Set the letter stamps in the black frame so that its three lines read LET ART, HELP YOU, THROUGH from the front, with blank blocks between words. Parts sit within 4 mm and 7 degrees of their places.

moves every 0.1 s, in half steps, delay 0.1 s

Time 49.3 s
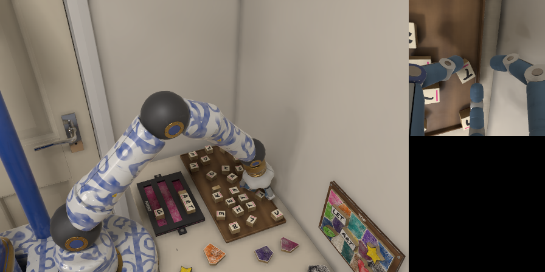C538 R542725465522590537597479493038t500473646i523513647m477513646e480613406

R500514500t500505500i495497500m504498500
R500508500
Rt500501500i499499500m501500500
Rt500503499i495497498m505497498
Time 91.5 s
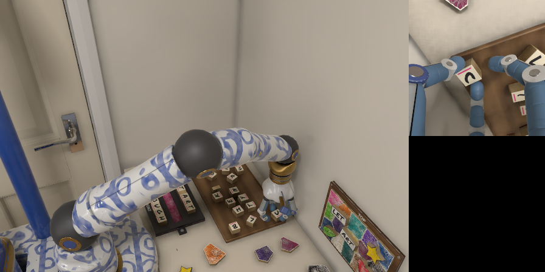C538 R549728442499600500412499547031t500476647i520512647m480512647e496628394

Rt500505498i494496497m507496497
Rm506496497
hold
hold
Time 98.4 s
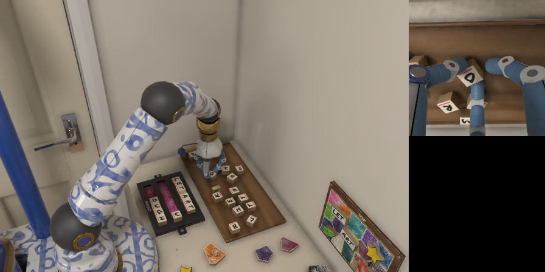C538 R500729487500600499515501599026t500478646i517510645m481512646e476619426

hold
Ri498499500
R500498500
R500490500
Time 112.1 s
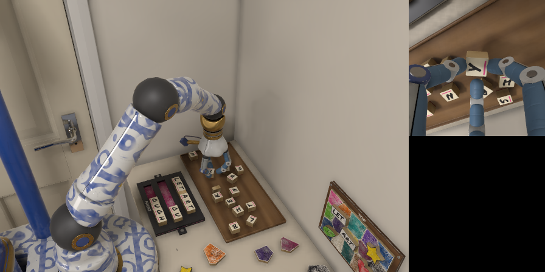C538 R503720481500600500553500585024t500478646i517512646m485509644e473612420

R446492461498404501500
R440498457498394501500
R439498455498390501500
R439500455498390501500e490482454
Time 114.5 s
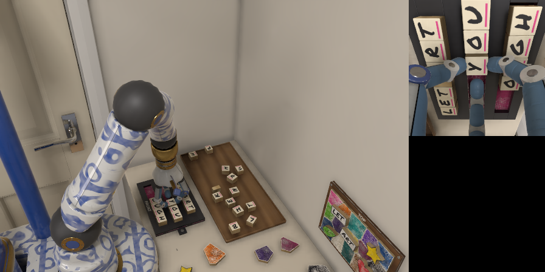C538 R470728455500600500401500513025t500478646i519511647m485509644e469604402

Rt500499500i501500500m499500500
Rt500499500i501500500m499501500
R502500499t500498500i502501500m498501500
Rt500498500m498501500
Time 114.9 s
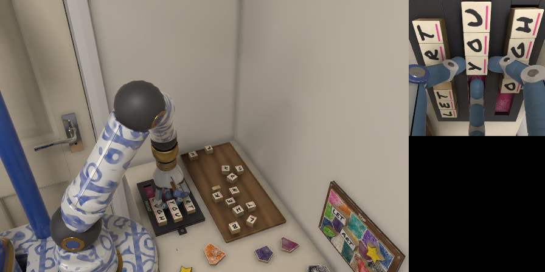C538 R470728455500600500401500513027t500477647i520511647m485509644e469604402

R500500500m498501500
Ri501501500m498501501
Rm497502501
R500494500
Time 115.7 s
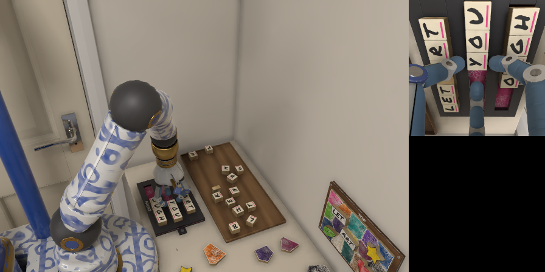C538 R471725455500600500401500513033t500475647i522513647m480512645e467603400

R563480530500498500500
R594492546500496500500
R613502558500494500500
R612512556
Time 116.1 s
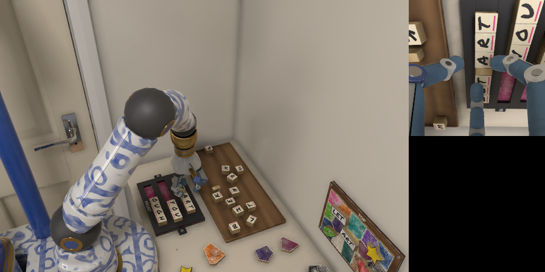C538 R486721463500600500401500511037t500474647i523514647m478513646e474607400

R597514547499496498500
R564510532
R534508517501498497500
R514504507
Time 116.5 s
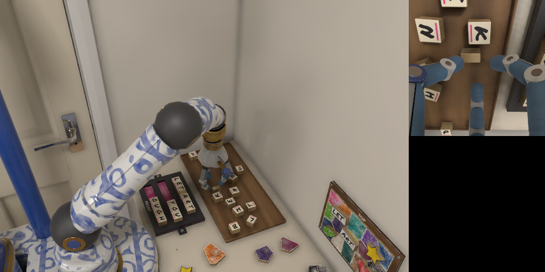C538 R504724472499600499400499508037t500474647i523514647m478513646e486618405

hold
hold
hold
R500504500
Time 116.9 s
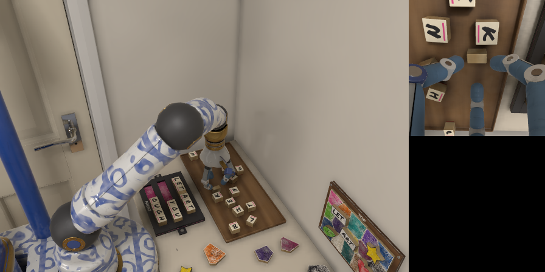C538 R505724473500600499400500507037t500474647i523514647m478513646e487619406

R500510500
R500516500e511512499
R497518499t500503500i497498500m501499501
R499514498t500505500i495497500m503498501
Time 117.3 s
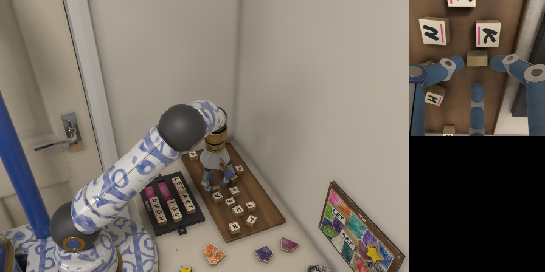C538 R505727473500600500400500507037t500474647i523514647m477513646e488621406

R500508500t500505500m504498500
Rt500502500i497498499m503498499
Rt500504498i494496497m506497497
hold
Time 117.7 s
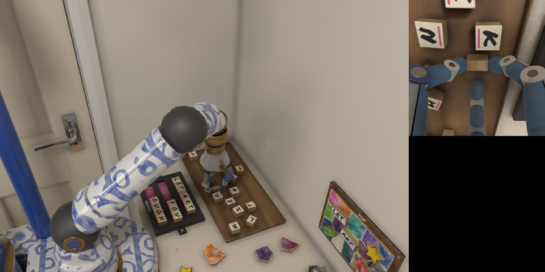C538 R505728473500600499400500508029t500478647i519512647m481511646e489622406

Rt500506498i494495497m505497498
Ri496495498
Ri496494498m501499500
R500498500
R500490500
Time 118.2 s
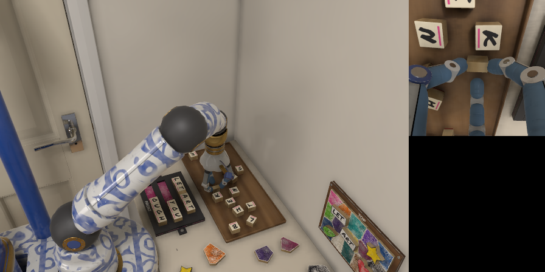C538 R505728473500600500400500507023t500479646i518512646m486508644e489622406

R497480499
R495468498
R487458495
R461460487501500502500
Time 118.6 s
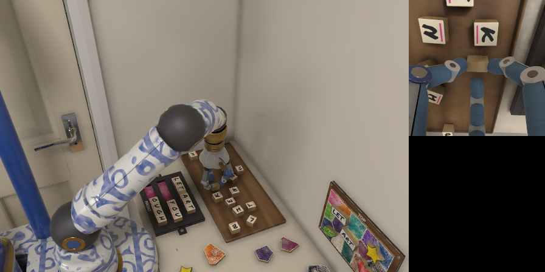C538 R504724472500600500400500507023t500479646i518512646m486508644e487620405

R428468478
R394480468
R371494461
R380508461i497493498
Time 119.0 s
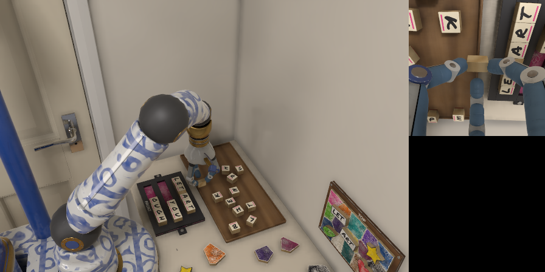C538 R490718468500600500400500508023t500479646i518512646m486508644e478610401

R403518468
R438526480
R469528490
R490524498
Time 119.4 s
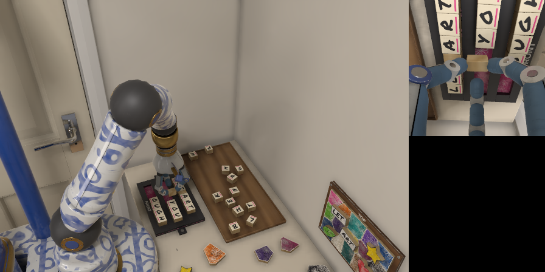C538 R469721461501600500400501508024t500479647i518512647m486508644e467603401

R497518499501500502500
hold
R500502500
hold
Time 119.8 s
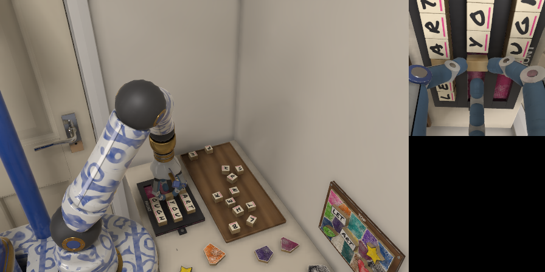C538 R468725460499600500400499508024t500479647i519512647m486508644e469605403

hold
R503502496497504499500
R502506495497508499500
R501510497497506499500
R502512499
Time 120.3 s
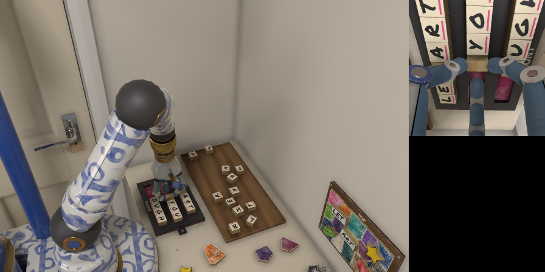C538 R468726460500600499401500511024t500479647i519512647m486508644e469605404

R502510499
R501508497t500503499i497495499
R500504496t500501500i499498500
R501502497t500499500i501500500
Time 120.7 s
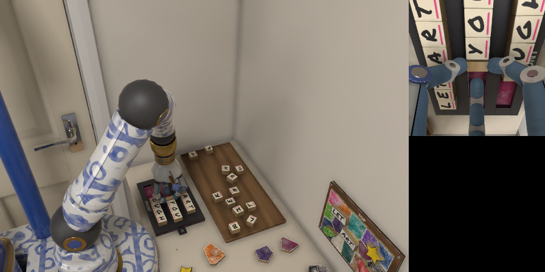C538 R468728460500600498401500512024t500479647i519512647m486508644e470606405

Rt500499500i501501500m499501500
Rt500498499i502501499m498501500
Rt500497499i502501499m497502500
Rt500498500i502501500
Ri501500500m497502501
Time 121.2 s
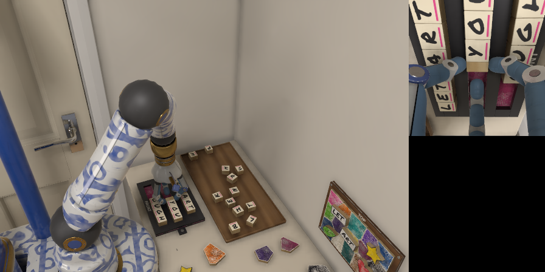C538 R469728459500600498401500511028t500476646i521513646m484509644e470606405

R499492498i501500500m496502501
R497484499t500499500i501499500m496502502
R499474503500502500500m496502501
R504468509503508501500t500501500m498501501
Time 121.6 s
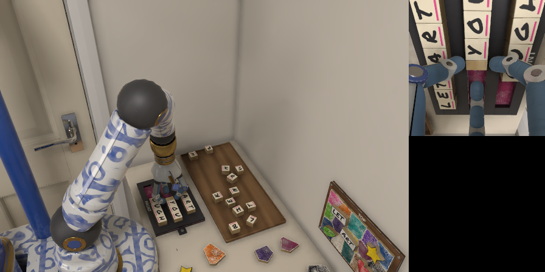C538 R468727459500600498401500512033t500475647i522513646m481511645e469605404

R514470526506526504500t500504499i496497498m503498499
R527474549512548507500t500501500i499499500m500500501
R541486574518572514500t500502499i496498499m503498499
R550496589518590520500t500499501i501501501m499501501
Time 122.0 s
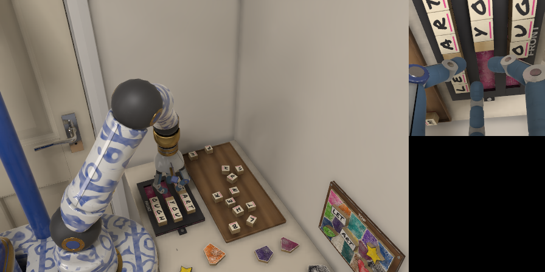C538 R471720465498600503405497531030t500477646i520511646m480511646e468604403

R555500598518598525500
R554500601517598527500m498501501
R555500600515598533500
R556502602515598537500
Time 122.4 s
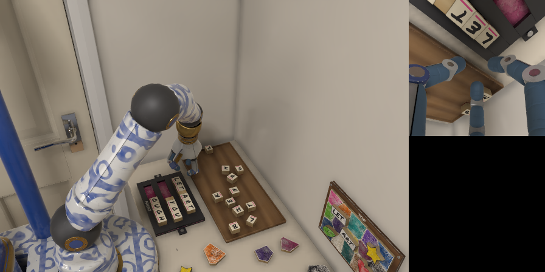C538 R482720486488597520449477583032t500476647i521512646m480512647e476611409

R556506602513596542500
R553510599510592546500
R549512590510582544500
R542514575507568539500
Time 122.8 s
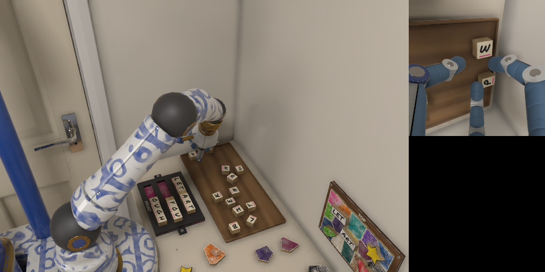C538 R493721509480590539523466591032t500476647i521512646m479512647e484622419

R528510551504544527500
R514508529503524516500
R505504511503512507500
hold
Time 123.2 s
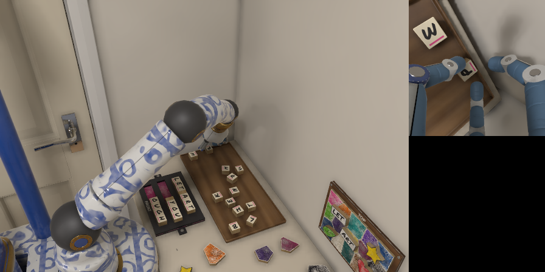C538 R499723521477585548560474575032t500476647i521512646m479512647e488630424

hold
hold
R498506501
R496512502
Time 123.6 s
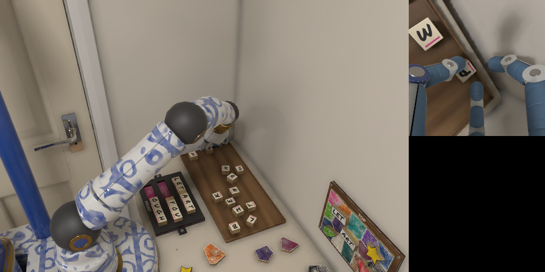C538 R500723521477584549562473574032t500476647i521512646m479512647e489631424

R496516502501498497500
R498516501t500504500i498499500m503498500
R500514500500500500500t500506500i496498500m505497500
R500508500
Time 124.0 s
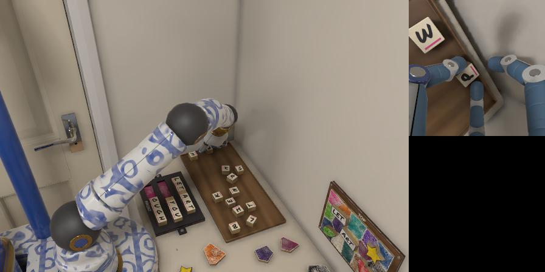C538 R499726522478584550561472574030t500478647i520512647m480511647e489632425

R500504500t500502499i498499499m502499499
Rt500504498i496497498m505496497
hold
Rt500505498i496498498
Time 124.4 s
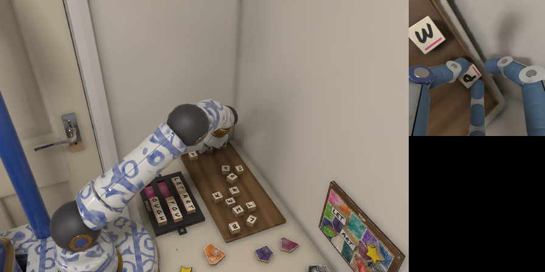C538 R499727522477584550561473574023t500481647i516509645m483511646e490633425

Ri497499499
Rm504495498
R499496498
R499488498
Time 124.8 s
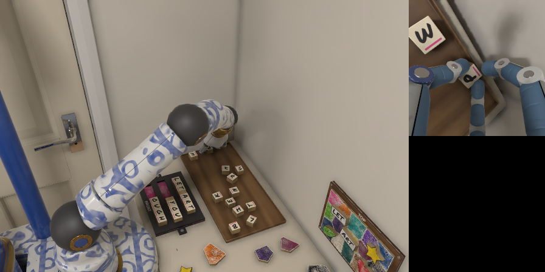C538 R499727522477584549561473574020t500481646i513508644m483511646e489633425

R500478500
R498466496499498498500
R493458490498492496500
R479458470495476494500
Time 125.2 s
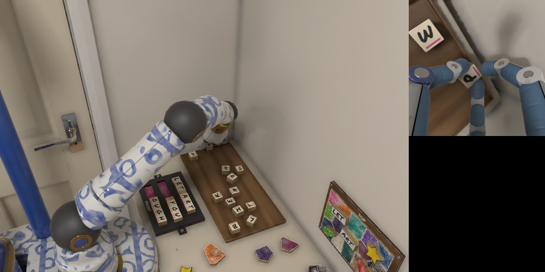C538 R499722521478584549560472575020t500481646i513508644m483511646e488630424

R464466446489456490500
R447480419485434487500e496476469
R434492401486416489500e500482467
R429498390487406495500e502486471
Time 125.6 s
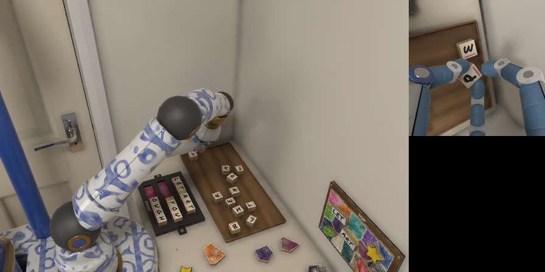C538 R490716507469590532526475593020t500481646i513508644m484511646e486624419

R423500388487402501500e504492476
R425500387491402509500
R427504391494406516500m503494498
R436510406499420521500
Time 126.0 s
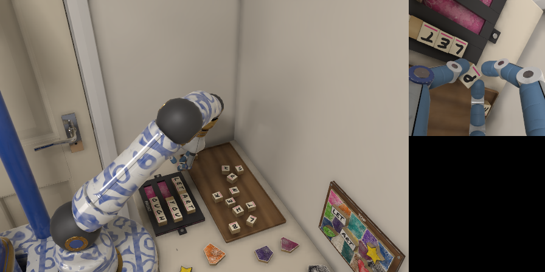C538 R472716479455589496452479585020t500481646i513508644m483511646e487621411

R450518426499438521500
R469526453498460514500
R485530478499480507500
R494526492499492503500
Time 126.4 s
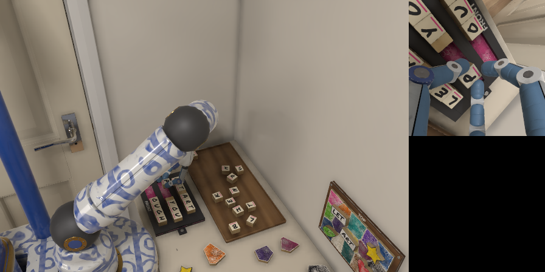C538 R464720468450584481431474567020t500481646i513508644m483511646e490624410

R498518496
R500510500
hold
hold
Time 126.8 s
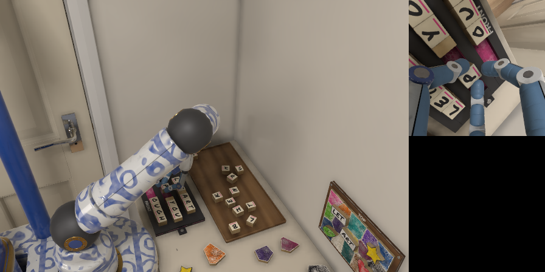C538 R464724467450584480429473566020t500481646i513508644m483511646e491627412

hold
R499500498500498500500
R498502496501494502500
R498508496
R499512498
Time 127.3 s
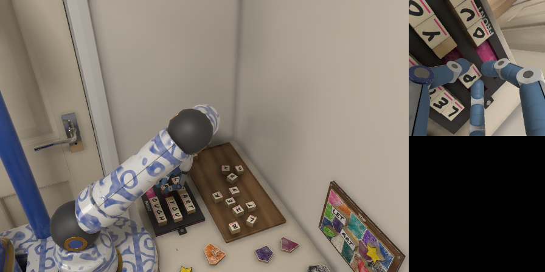C538 R464724467449584479428473564020t500481646i513508644m483511646e492627412

R499512498
R500508500t500503499m502495499
R500504500t500501500m501498500
R500502500t500499500m500501500
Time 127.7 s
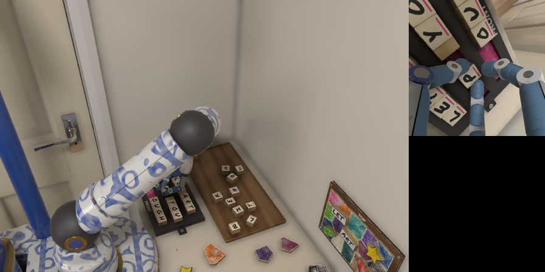C538 R464726467449584479428472564020t500481647i513508644m482510647e492629412

Rt500499500i501501500m499501500
Rt500498499i502501500
Ri503502500m498501499
Rt500498500i502501500
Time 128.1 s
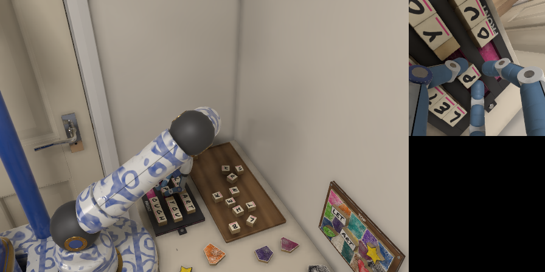C538 R464726467449584479428473564023t500479646i514508644m482512647e493629413

Ri502501501m499500500
Ri503502502
R500494500t500499500i504502502
R500488500
R504482498499502498500i503501501
R511480495497508495500t500497500i504502501m497501500
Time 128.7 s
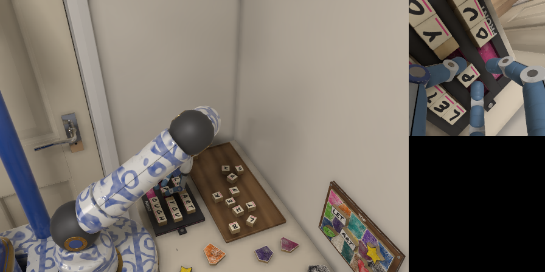C538 R464725467449584479428473564029t500477646i518511646m480512647e492628412

R531480486490522487500t500496500i504502500
R556482474484540479500t500497500i503502500
R585488460478560471500i502501500m498501500
R603494452472576464500
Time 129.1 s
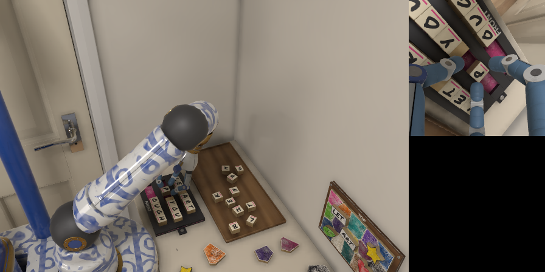C538 R471721464454587481438484576036t500474646i522513646m478513647e488622409

R614498447473586462500
R617500448478588462500
R618500445480590463500
R616500446486592465500
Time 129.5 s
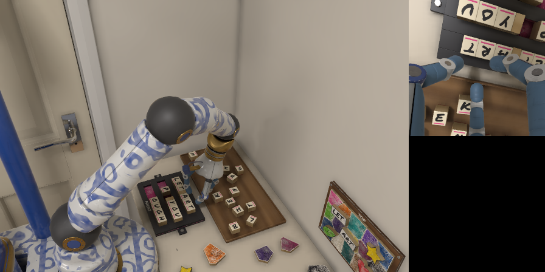C538 R495721453469594488493510599037t500473646i523513646m477513647e482614404

R616502446491594467500e492490484
R615506449494592468500e500498487
R603512452498584472500
R585512460501570478500
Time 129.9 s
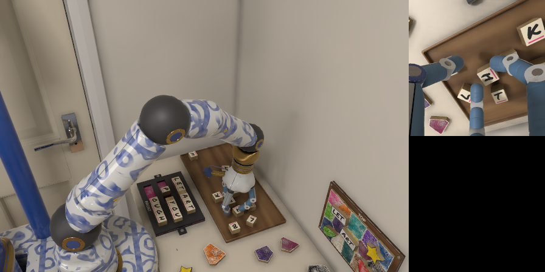C538 R520722442487599495561512578037t500473646i523513646m477514647e480612401

R558510473501548484500
R532508487502526490500
R513504494500510496500
R504502498
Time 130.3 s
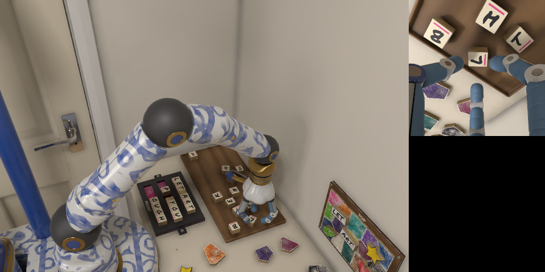C538 R534724436497600499587503550037t500473646i523513646m477514647e482613400

hold
hold
R496506502501500497500
R496512502503500496500
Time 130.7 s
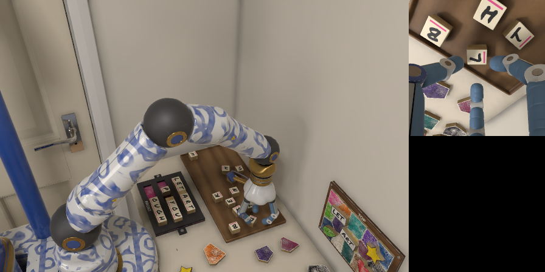C538 R535724436498600499587502549037t500473646i523513646m477514647e482613400

R498516501
R500516500t500502500i498499500m502499500
R500514500t500505500i496498500m504498500
R498510501
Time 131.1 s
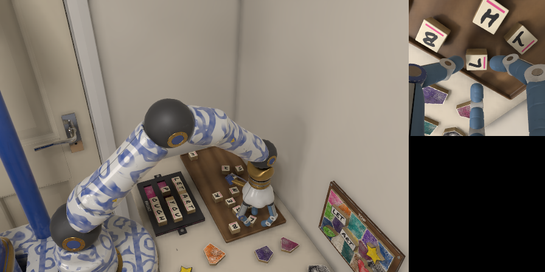C538 R534727436499600500587500549037t500474646i523513646m477513647e482614401

Rt500501500i499499500m501499500
Rt500503499i495497498m505497498
Ri495496498m505497498
Rt500505498i495496498m505497498
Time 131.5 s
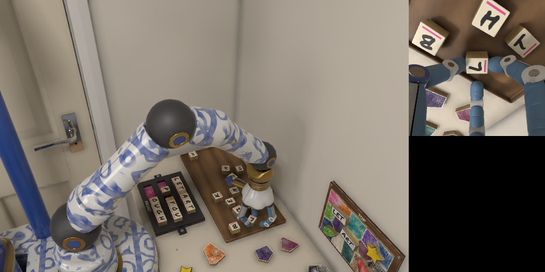C538 R534729437499600500587500549028t500477646i519512646m482511646e483614401

hold
hold
R499488498t500504499
R499476498500498500500
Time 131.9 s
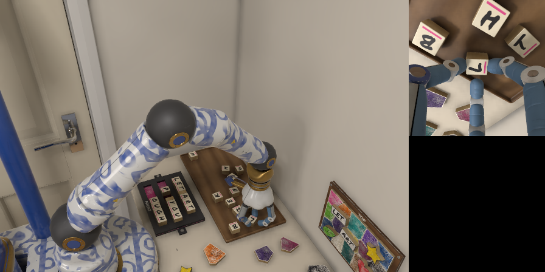C538 R534729436499600500587500549025t500478646i518512646m485509644e483614401

R496462502500496500500
R492452506500490500500
R472454515500472500500
R449462528500448500500i497495499
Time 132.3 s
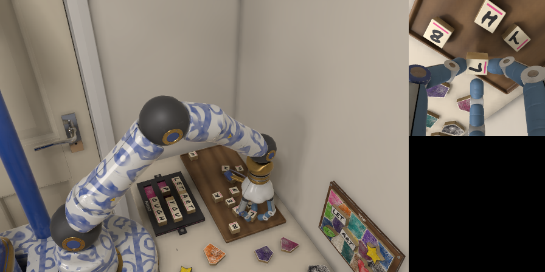C538 R533721437500600500585500552024t500478646i518512646m485509644e479611400

R424478544500422500500
R405492553498404501500
R396498557498396501500
R393498559499394503500
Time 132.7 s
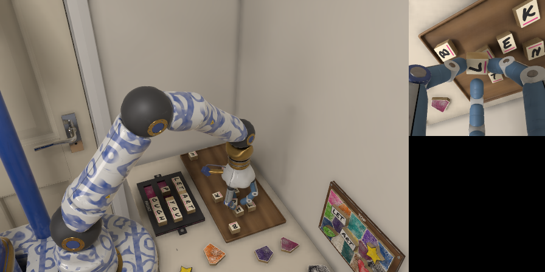C538 R518716445500600500547500589024t500478646i518512647m485509644e471605399

R393500559499394503500i497494498
R395500558501392502500
R395500558501392502500e495498509
R393500559501394502500
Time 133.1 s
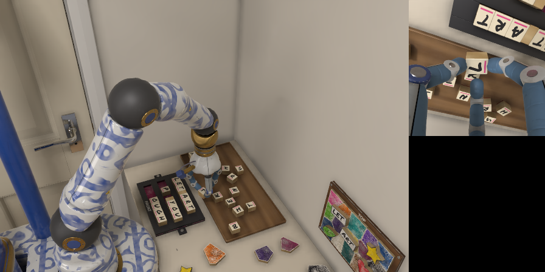C538 R495716457500600499468501595025t500478646i519511647m485509644e466602402

R394500561501394502500
R398500556501398502500
R412510548501412502500
R431522537501430502500
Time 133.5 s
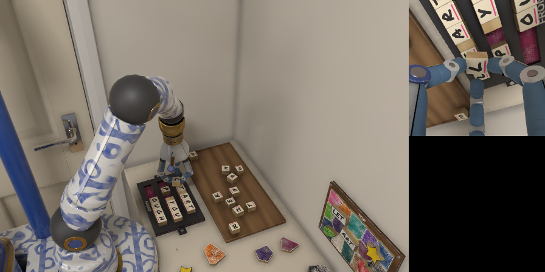C538 R472716470500600499410501544025t500478646i519511647m485509644e466603406

R456530525501456502500
R479534512502480499500
R495530503502494499500
R500522500
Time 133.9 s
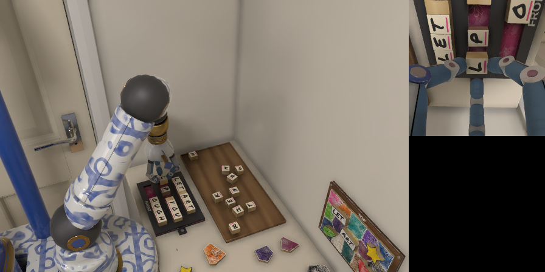C538 R462722475500600500400500509025t500478646i519511647m485509644e470608413

hold
R500502500500500500500
hold
hold
